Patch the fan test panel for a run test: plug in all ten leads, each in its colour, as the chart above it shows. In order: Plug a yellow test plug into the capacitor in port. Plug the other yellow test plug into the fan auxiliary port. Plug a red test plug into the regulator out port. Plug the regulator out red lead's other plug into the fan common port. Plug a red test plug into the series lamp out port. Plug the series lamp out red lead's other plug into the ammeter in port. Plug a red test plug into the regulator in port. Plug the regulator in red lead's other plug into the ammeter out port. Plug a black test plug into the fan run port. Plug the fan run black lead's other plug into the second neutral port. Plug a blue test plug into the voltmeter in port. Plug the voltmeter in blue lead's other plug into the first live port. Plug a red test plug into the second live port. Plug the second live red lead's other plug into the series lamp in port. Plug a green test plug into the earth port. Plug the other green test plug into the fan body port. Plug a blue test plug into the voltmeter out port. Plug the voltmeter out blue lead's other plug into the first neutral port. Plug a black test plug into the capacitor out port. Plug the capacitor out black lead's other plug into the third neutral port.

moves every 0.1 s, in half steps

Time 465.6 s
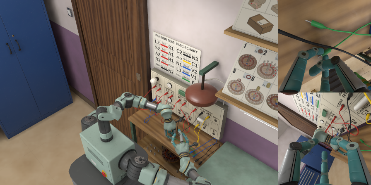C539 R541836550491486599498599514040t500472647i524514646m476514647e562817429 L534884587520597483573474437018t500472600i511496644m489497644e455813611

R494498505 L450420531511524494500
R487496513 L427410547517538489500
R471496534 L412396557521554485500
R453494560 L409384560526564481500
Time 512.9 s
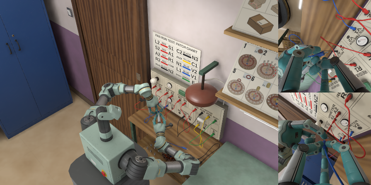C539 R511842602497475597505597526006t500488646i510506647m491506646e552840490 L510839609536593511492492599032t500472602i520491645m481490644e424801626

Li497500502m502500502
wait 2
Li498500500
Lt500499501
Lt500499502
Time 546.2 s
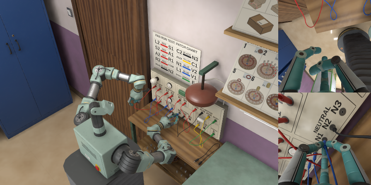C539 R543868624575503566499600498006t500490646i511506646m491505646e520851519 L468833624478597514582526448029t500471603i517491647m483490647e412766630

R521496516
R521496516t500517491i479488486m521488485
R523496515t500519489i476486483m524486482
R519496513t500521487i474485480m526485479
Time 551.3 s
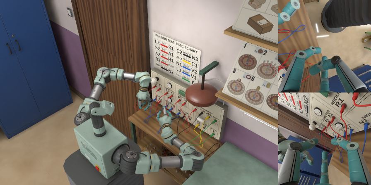C539 R520833602494500600500600500041t500472647i525515646m475514646e556819482 L482833609487597478449474418029t500472603i517490647m483490647e419771630

hold
hold
L497498500
hold
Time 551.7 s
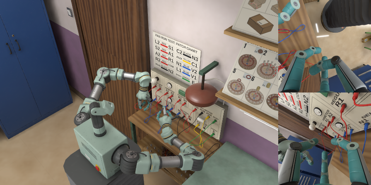C539 R520833602494500600500600500041t500472647i525515646m475514646e556819482 L481833610487597478449474418029t500471603i517490647m483490647e419771630

hold
B500496498
B501484492
B501468483
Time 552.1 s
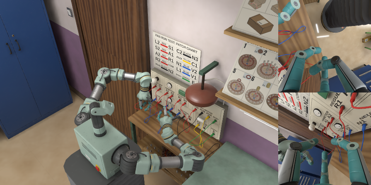C539 R522833600496501600501600499041t500472647i525515646m475514646e557819480 L484833608487597477448474419029t500472603i517490647m483490647e422771628

B501454476
B501447473
B501447473
B501456477
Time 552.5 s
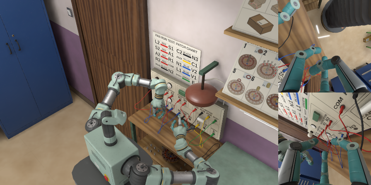C539 R546833574503500600500600500041t500472647i525515646m475514646e569819456 L509833585484597480442474422029t500471603i517490647m483490647e445771614

B501471485
hold
hold
R491496510500500500500
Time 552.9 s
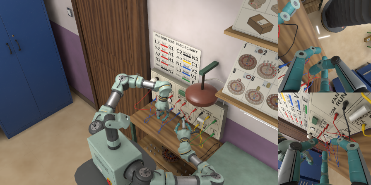C539 R549833571504500600501600500041t500472647i525515646m475514646e573819449 L512833583485597479441474423029t500472603i517490647m483490647e451771609

R499496498
hold
hold
hold
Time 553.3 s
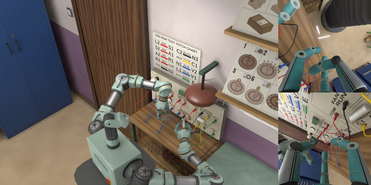C539 R550833570505500600500600500041t500472647i525515646m475514646e573819448 L513833582484597480441474423029t500471603i517490647m483490647e452771608

hold
hold
hold
hold
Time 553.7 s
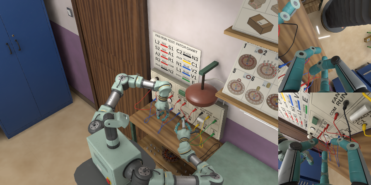C539 R549833571504500600500600500041t500472647i525515646m475514646e573819448 L512833582484597479441474423029t500471603i517490647m483490647e452771608

hold
hold
Re502488506
Re507466512
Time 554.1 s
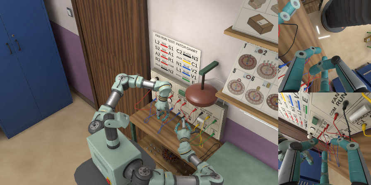C539 R550833570505500600500600500041t500472647i525515646m475514646e573819448 L512833582484597479441474423029t500472603i517490647m483490647e452771609

Re509446524
Re510434528
Re508430532
Re505428537
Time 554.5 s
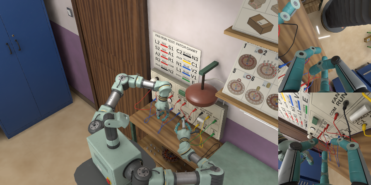C539 R550833571504500600500600500041t500472647i525515646m475514646e574811451 L512833582484597479441474423029t500471603i517490647m483490647e452771609

Re503422539
Re499428543
hold
hold
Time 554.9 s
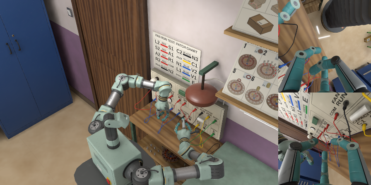C539 R550833571504500600500600500041t500472647i525515646m475514646e574800456 L512833582484597479441474423029t500472603i517490647m483490647e452771608

hold
hold
hold
R506496482 L506504485500502497500
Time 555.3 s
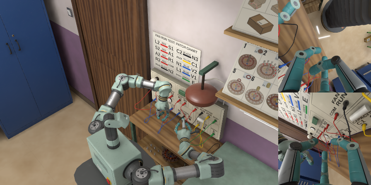C539 R550833570505500600500600500041t500472647i525515646m475514646e574799457 L512833582484597479441474423029t500471603i517490647m483490647e452771608

R516496466502498499500 L514514467501504492500
R536498431503496500500e509502423 L531532438501506486500e516514497
R552498400506494501500e508504387 L547548409505508481500e549536488
R570500372508492501500e501508354 L563560385506512476500e544528487
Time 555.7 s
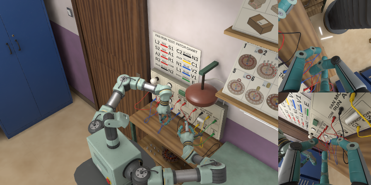C539 R555833561503498600500600502041t500472647i525515646m475514646e575799448 L517838574490598481437479425029t500472603i517490647m483490647e455773608

R579502354508492501500e492512337 L572568368508514475500e587554467
R584506347508492501500e483512335 L577572361508514475500e599556454
R586508343507490499500e470518338 L577574358508514478500e608558442
R584510344507490499500 L577574358509514480500e615554425
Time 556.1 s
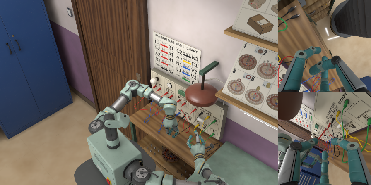C539 R568834539499493600499600507041t500472647i525515646m475514646e574800424 L529849554501599486430490429029t500471603i517490647m483490647e469780602

R587510345509490498500e457514367 L577574361510514484500e616550411
R584510344507490499500e458510387 L580576368513516487500e618548397
R582510349507490499500e458512402 L588578383512516490500e611552390
R576510359507490499500 L602582410515516493500
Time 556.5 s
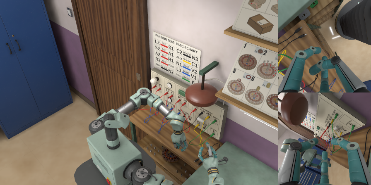C539 R582835516495489599499599511041t500472647i525515646m475514646e567802404 L542861535506600492424499435029t500471603i517490647m483490647e486787589

R564508377506490501500 L614584440515516496500
R546506408 L623582473517516499500
R530504439 L622576500516516500500
R514500467 L602558517514514501500
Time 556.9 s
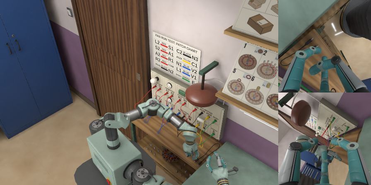C539 R589836502491487599499599513041t500472647i525515646m475514646e564802396 L561874530505600500419504441029t500472603i517490647m483490647e499795570

L576538523511510501500
R499496496502500499500 L544518518
R496496498 L521506513
hold
